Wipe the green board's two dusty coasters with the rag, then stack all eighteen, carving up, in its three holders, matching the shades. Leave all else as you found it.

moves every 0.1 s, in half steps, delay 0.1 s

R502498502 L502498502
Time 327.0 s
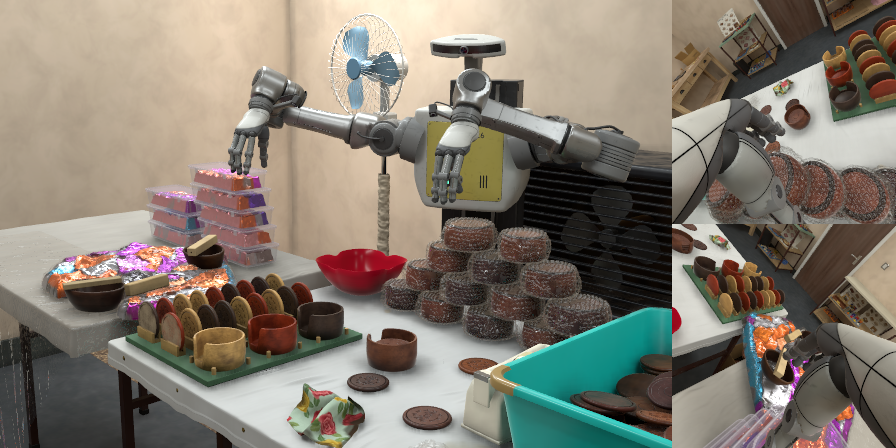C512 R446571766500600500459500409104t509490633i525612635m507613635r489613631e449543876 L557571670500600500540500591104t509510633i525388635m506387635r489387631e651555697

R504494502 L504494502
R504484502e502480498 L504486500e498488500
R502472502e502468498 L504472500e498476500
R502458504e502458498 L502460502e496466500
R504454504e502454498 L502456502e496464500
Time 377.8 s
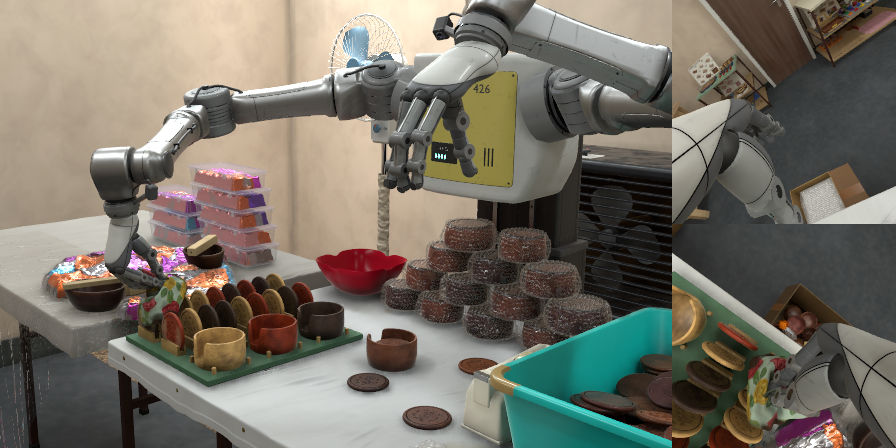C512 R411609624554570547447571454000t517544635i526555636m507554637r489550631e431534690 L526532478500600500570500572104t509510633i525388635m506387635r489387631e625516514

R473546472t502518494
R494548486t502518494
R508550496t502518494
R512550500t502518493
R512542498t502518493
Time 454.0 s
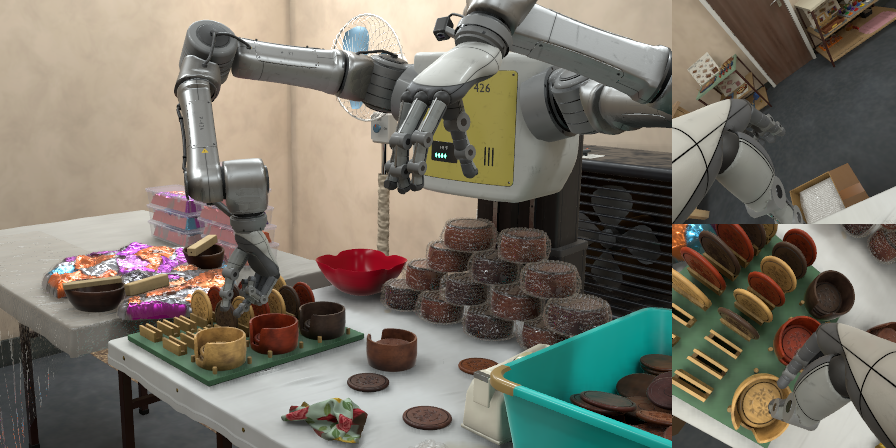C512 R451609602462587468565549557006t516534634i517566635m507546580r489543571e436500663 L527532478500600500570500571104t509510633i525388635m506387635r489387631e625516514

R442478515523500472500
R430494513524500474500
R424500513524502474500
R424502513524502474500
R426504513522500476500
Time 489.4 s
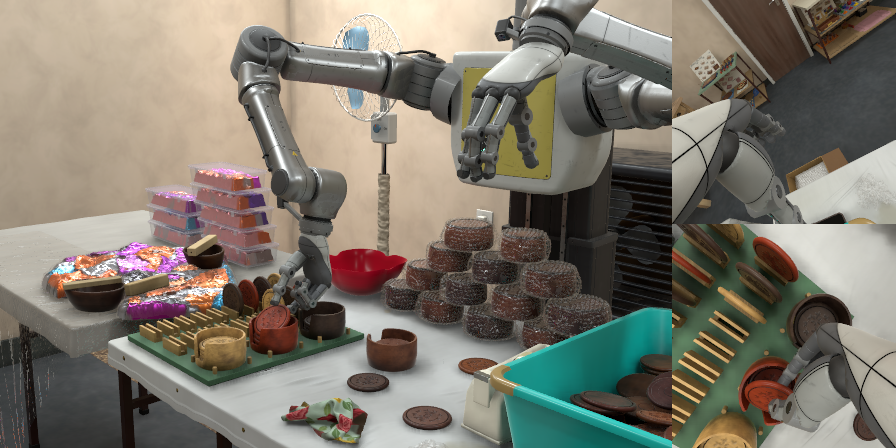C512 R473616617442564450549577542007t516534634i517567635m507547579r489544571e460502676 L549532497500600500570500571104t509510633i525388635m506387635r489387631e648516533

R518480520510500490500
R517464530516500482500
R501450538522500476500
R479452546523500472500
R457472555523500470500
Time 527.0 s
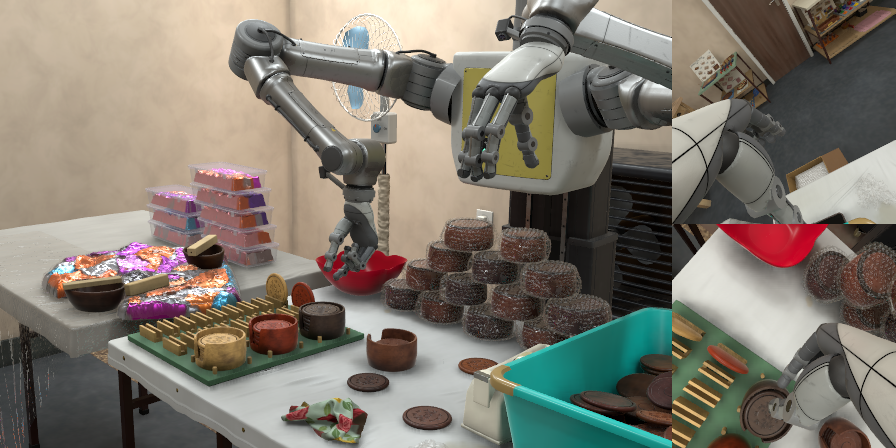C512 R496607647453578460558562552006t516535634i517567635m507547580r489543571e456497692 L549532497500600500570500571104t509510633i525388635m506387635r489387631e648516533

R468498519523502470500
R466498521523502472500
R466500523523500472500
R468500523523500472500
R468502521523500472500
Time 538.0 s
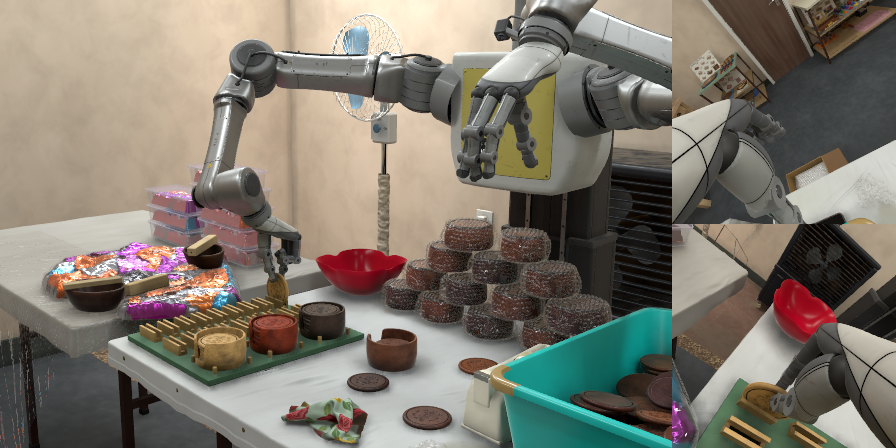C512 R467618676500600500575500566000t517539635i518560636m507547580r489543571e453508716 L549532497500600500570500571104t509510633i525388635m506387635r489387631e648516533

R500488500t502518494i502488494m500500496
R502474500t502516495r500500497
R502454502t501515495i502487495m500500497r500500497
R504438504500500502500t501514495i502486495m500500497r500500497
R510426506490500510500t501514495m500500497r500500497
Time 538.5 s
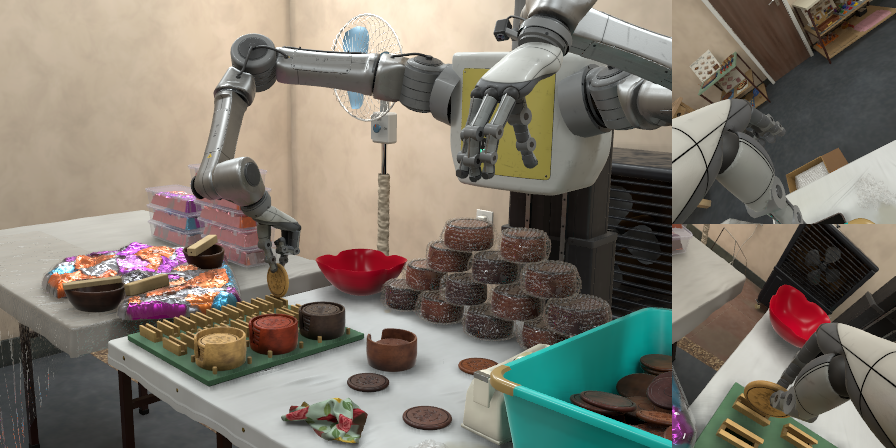C512 R467609676499600499575501566000t517542634i517561635m507547575r489544566e454503719 L549532497500600500570500571104t509510633i525388635m506387635r489387631e648516533

R516424502482500520500t501514495m500500497r500501497
R512440480478500526500t501514495m500500497r500501497e515452534
R503462452476500526500t501514495m500500497r500501497e508466500
R493484426478500524500t501514495m500500497r500501498e499482466
R488500408478500524500t501514495m500500497
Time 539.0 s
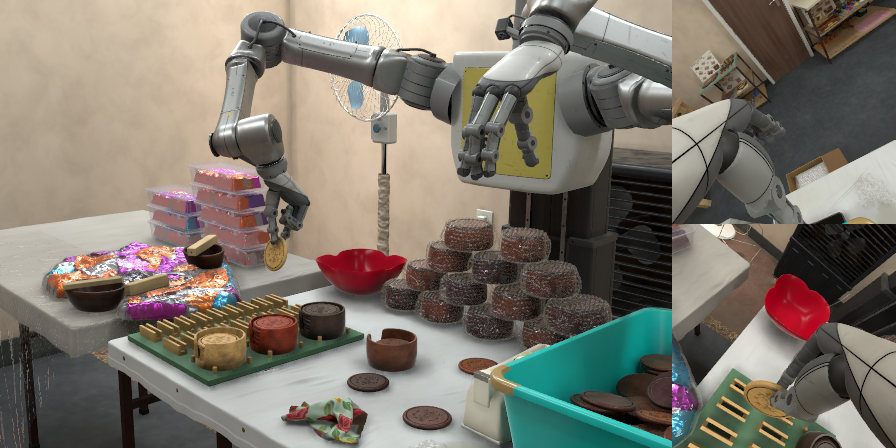C512 R467596666477595480572531563000t517542634i517561635m507548570r489545561e457492725 L549532498500600500570500572104t509510633i525388635m506387635r489387631e647516533

R486508402478500524500t501514495m500501497r500502499
R486508402476500524500t501514495
R486508402476500524500t501514495
R486510404476500524500t501514495
R484514404476500524500t501514495e502504418
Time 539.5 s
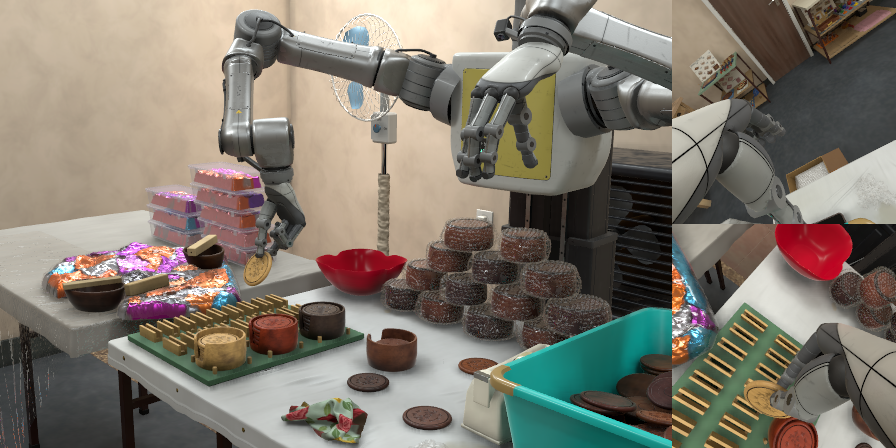C512 R462598638456582462561558554000t517542634i517561635m507549568r489547560e456493707 L549532497500600500570500571104t509510633i525388635m506387635r489387631e648516533

R484514404478500524500t501514495
R484514402478500526500t501514495
R484516402476500524500t501514495
R482518404478498524500t501514495
R482522412480498522500t501514495
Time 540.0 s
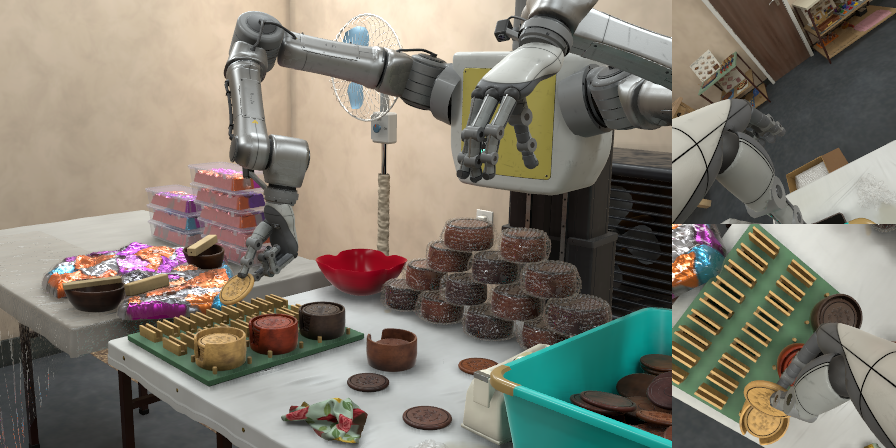C512 R456602611440561448546579540000t517542634i517561635m507549568r489547560e458495685 L549532497500600500570500571104t509510633i525388635m506387635r489387631e648516533

R487534434484500518500t501514495
R493542460488500512500t501514495
R498530484t501514495
Rt501514495
Rt501513495i503485494
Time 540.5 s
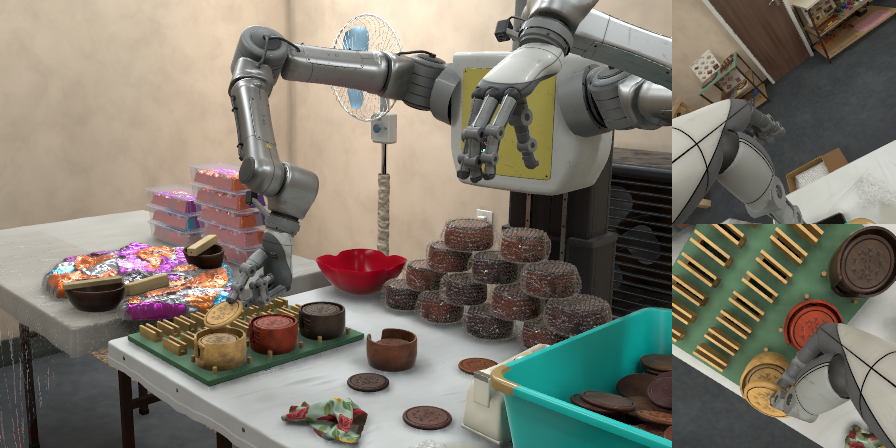C512 R454609600435551443538586534000t517542634i517561635m507549568r489547560e460502675 L549532497500600500570500571104t509510633i525388635m506387635r489387631e648516533

Rt501513495
Rt501513495
Rt501514496
R498500504t501514496
Rt501514496
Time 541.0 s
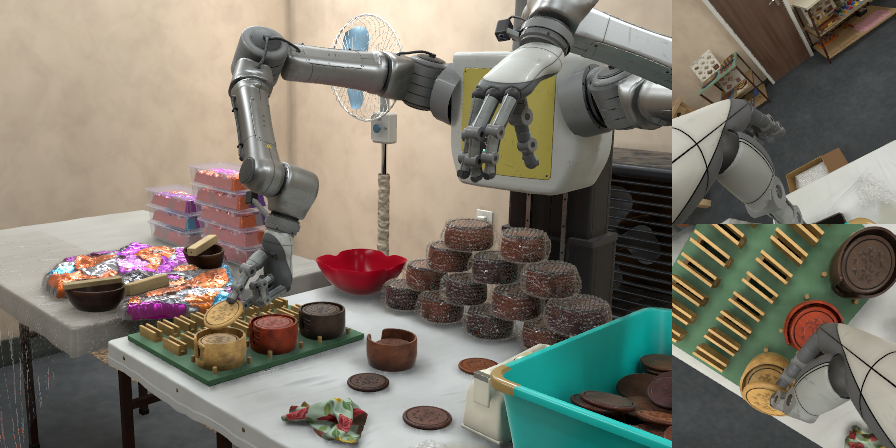C512 R454609600435551443538586534000t517542635i518560635m507549568r489547560e460502675 L549532497500600500570500571104t509510633i525388635m506387635r489387631e648516533

Rt501514495
Rt501514495
Rt501514495
Rt501514495
R498506502t501514495e504508488
R494520500t501514495
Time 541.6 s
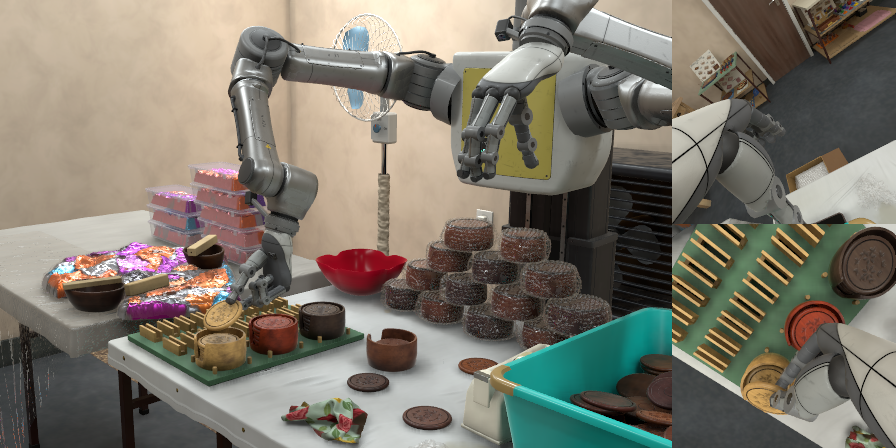C512 R453610600435551443538586534000t517542635i518560635m507549568r489547560e460502674 L549532497500600500570500571104t509510633i525388635m506387635r489387631e648516533

R492524496t501514495
R492522496t501514495
R494512496t501507498i501493498
R498506500t500500501i500499500
Rt500499500i500501500
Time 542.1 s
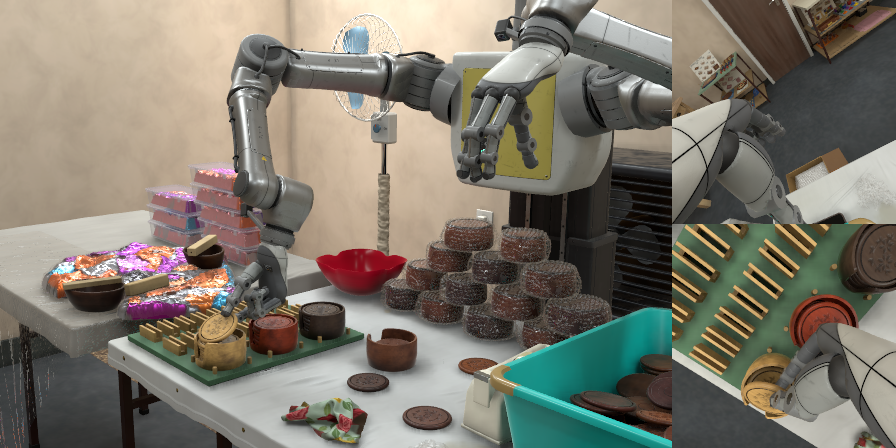C512 R451615599435551443538586534000t517541635i518561636m507549568r489547560e461506673 L549532497500600500570500571104t509510633i525388635m506387635r489387631e648516533

hold
Rt500500499i500501499
Rt500499500
Rt499495500i499505500m500500501
Rt499494499i499506500m500500502r500498505
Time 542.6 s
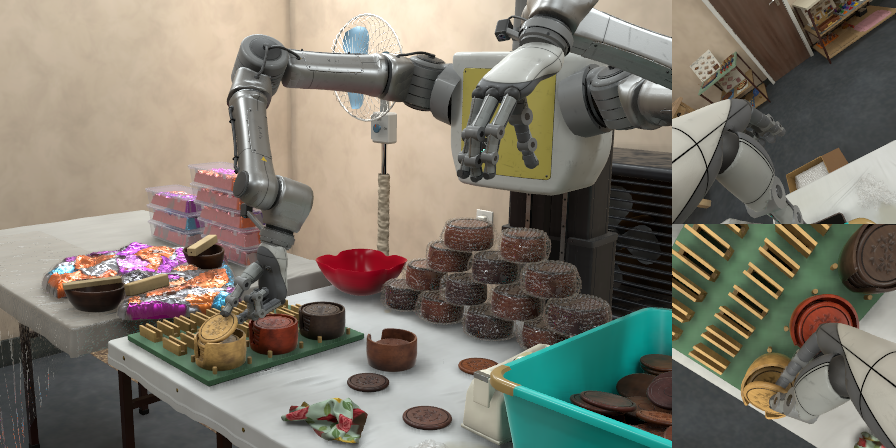C512 R451615599435551443538586534001t517539635i518564635m507549568r489547560e461506673 L549532497500600500570500571104t509510633i525388635m506387635r489387631e648516533

Rm500499508
Rt500498500i499502500m500499505r500499506
Rm500499507r500499506
Rm500500506
Rr500499503
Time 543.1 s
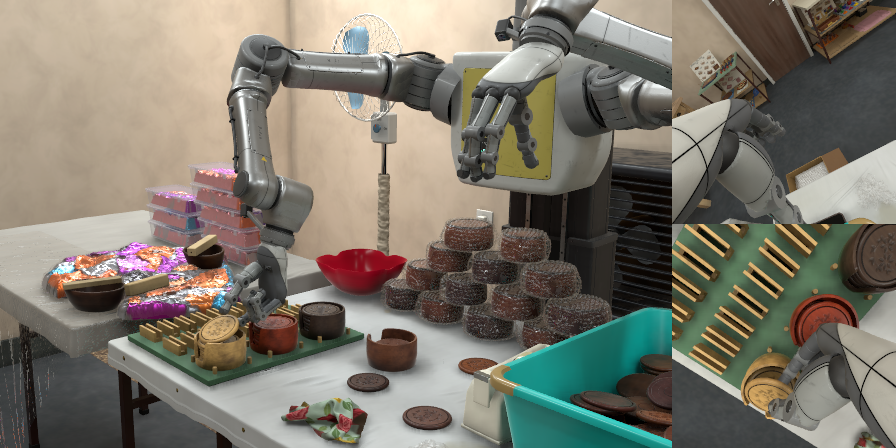C512 R451615599435551443538586534008t516534635i517569635m507547577r489544570e461506673 L549532497500600500570500571104t509510633i525388635m506387635r489387631e648516533

Rr500499502
hold
hold
hold
R502496502
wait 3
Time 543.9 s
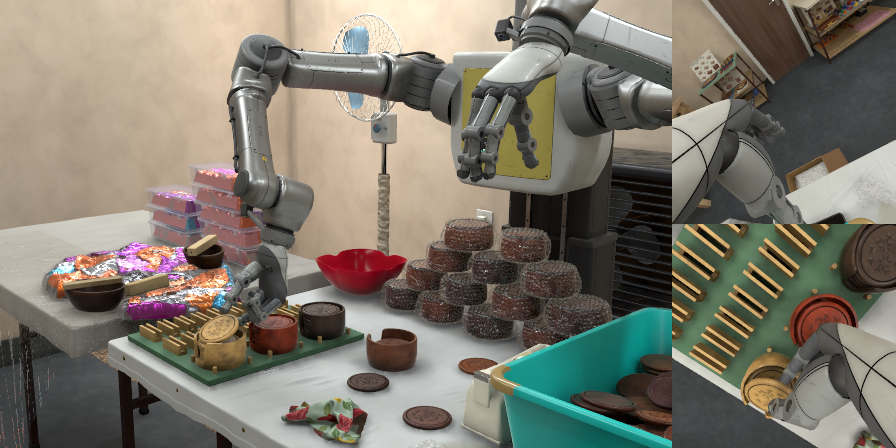C512 R452615599435551443538586534008t516534635i517569635m507547580r489543571e461506673 L549532497500600500570500571104t509510633i525388635m506387635r489387631e648516533

R516488516506500492500
R533474527514500484500
R542454523520500478500
R550436513522500474500t499497500i499502500
R558420503522500474500t499494500i499506500
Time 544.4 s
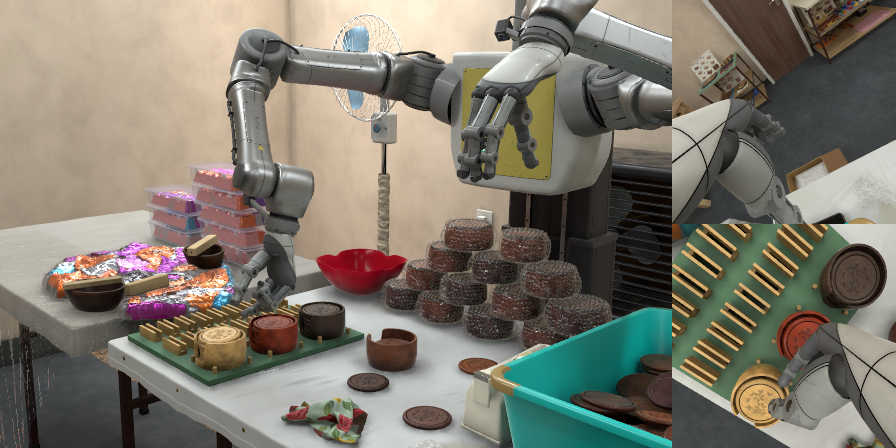C512 R459608603442564450548577542008t516534635i517569635m507547580r489543571e460501677 L549532497500600500570500571104t509510633i525388635m506387635r489387631e648516533

R564412497522500476500t499491499i500509500
R568410495520500478500t499491499i500509500
R566412495520500480500t499494500i500505500e516466482
R556422495516500482500i500501500e516470480
R546438495512500486500
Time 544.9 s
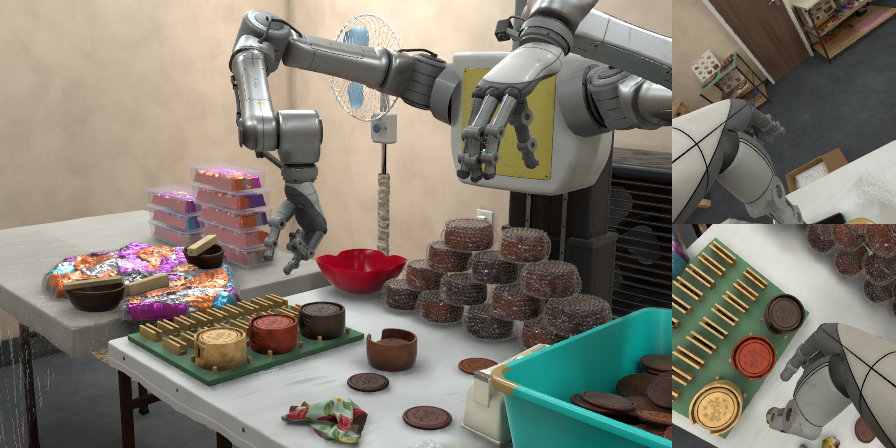C512 R477586602457583463562556555024t514523634i516579635m507548580r489543571e463491675 L549532497500600500570500571104t509510633i525388635m506387635r489387631e648516533

R526464498508500492500
hold
hold
R500500504
hold
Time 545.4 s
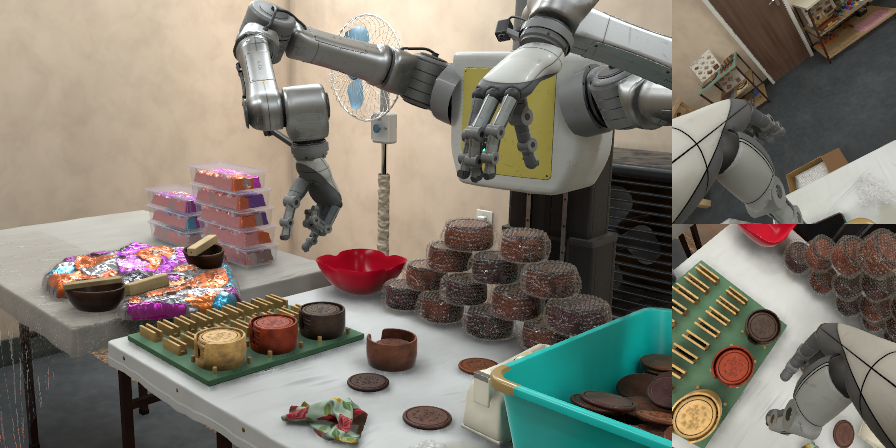C512 R481580601462586467565550557024t514523634i516579635m507548580r489543571e464489674 L549532497500600500570500571104t509510633i525388635m506387635r489387631e648516533

hold
hold
hold
hold
hold
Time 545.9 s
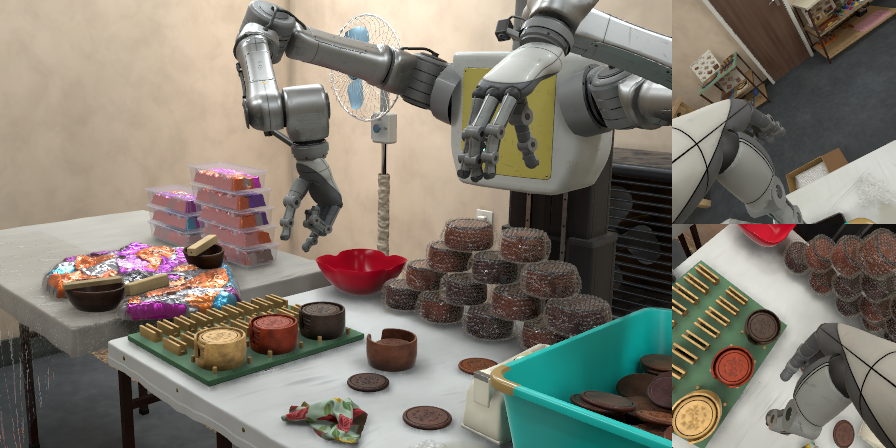C512 R481580602462586467565550557024t514523634i516579635m507548580r489543571e464489674 L549532497500600500570500571104t509510633i525388635m506387635r489387631e648516533

hold
hold
hold
hold
hold
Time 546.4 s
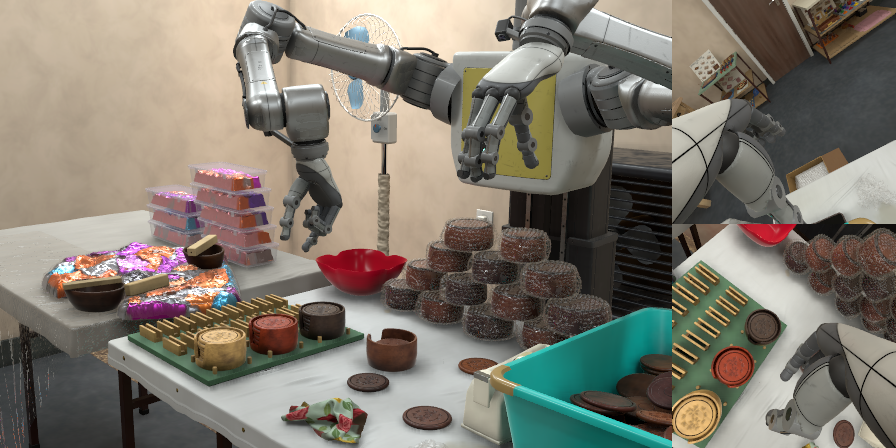C512 R481580602462586467565550557024t514523634i516579635m507548580r489543571e464489674 L549532497500600500570500571104t509510633i525388635m506387635r489387631e648516533

done
